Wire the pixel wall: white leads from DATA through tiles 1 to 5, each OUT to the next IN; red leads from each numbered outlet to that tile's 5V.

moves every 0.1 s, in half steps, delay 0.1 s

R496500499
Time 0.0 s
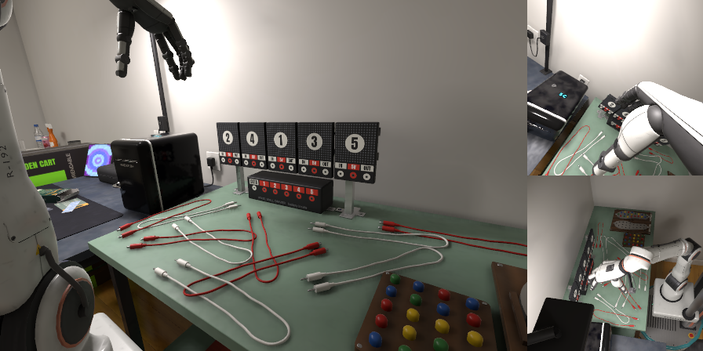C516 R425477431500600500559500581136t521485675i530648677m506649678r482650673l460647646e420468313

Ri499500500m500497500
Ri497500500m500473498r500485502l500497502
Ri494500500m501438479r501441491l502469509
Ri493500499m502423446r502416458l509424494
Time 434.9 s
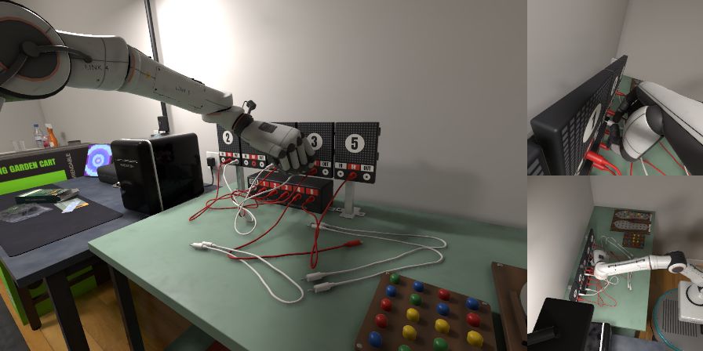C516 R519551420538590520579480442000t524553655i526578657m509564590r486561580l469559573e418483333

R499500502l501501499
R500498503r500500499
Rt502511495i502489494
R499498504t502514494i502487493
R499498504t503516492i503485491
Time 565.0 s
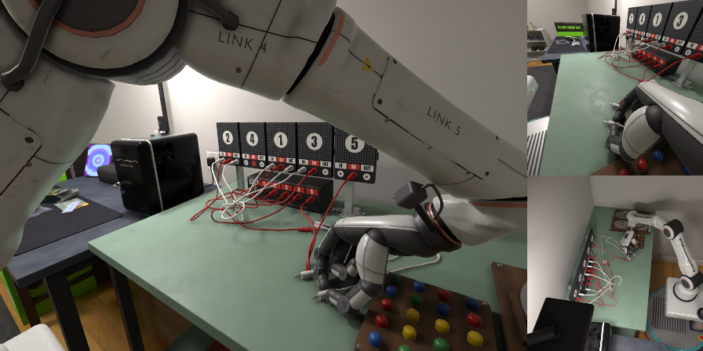C516 R517581337449585486474500597000t526553654i526578656m509561594r486558584l470557576e469482302

R494492501
R497482500i501494497m500502498r500502498l500501498
R496468499500502500500t500504499i501497499
R494454498502504501500t499503499i500498499
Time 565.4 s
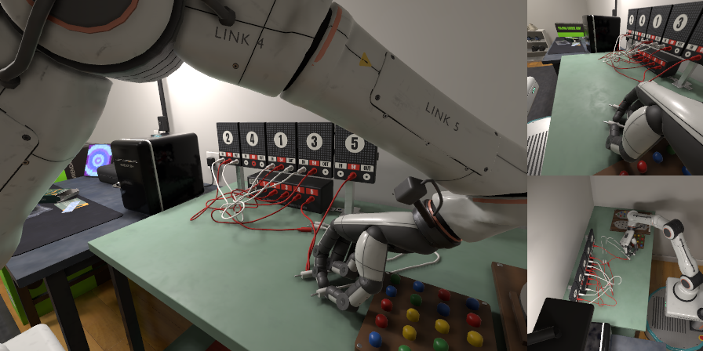C516 R517579337449585486474500596000t525553654i526578656m509563590r486559580l469559573e468482302

R493448500504512501500t500503499m500500501r499501501l501500501
R495452504509526501500t500504498i500497499
R494462508512538501500i501496498r500501500
R495472511513548502500i501497499
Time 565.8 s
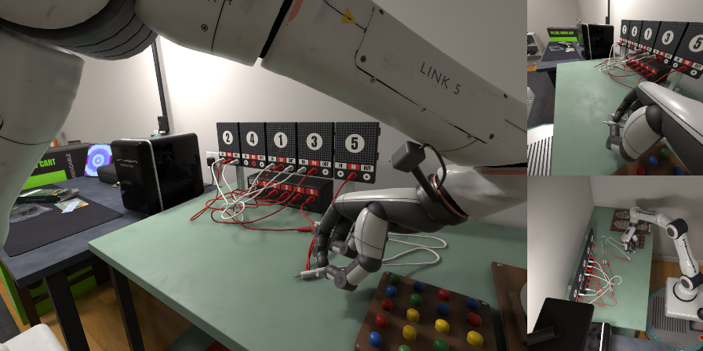C516 R516568337448585494484497599000t524553654i526579656m509563590r485561581l469559573e462477299

R495478514515552503500
R497480515515554503500i501496498
R497480518512554501500t501505498i500495498m500501499
R494478518510556500500t501506497i500494497l500500499
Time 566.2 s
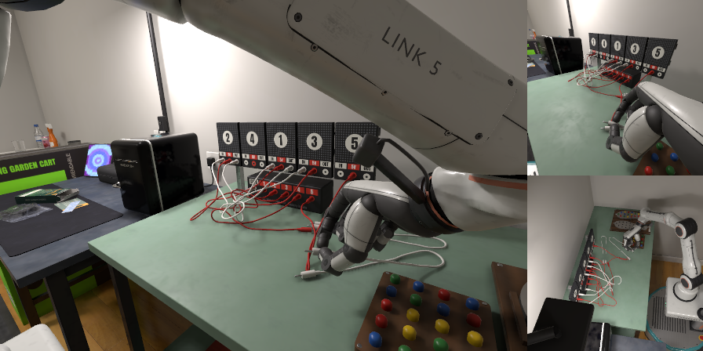C516 R516563342449583523522487597000t524553654i527579657m509563590r486561580l469559573e451469294

R492478521510556500500t501507497i501494497r499500499
R494478523510554500500t501508496i501493496
R492478529508554499500
R491478533505554496500i501492496
